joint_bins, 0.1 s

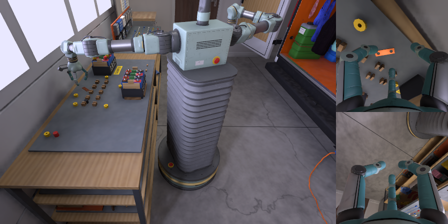R joints 121 85 -109 125 -123 121 108, 328 -420 232, 0 0 -100, 33 94 0, 34, tips 0 -25 146, 22 12 147, -22 12 147. L joints 83 79 -100 54 -106 83 1, 389 729 85, 8 6 -100, 62 78 9, 79, tips 0 54 147, 38 -22 145, -39 -22 145. Torso joints 378. Base. Camera -878 526 729, 72 -27 -64, -34 -94 1

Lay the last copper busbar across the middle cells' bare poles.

128 128 128 128 128 128 128 62 128 128 128 128 128 128 128 128 128 128 129 128 129 129 128 103 106 128 126 129 124 130 125 132 130 124 128 128 128 128
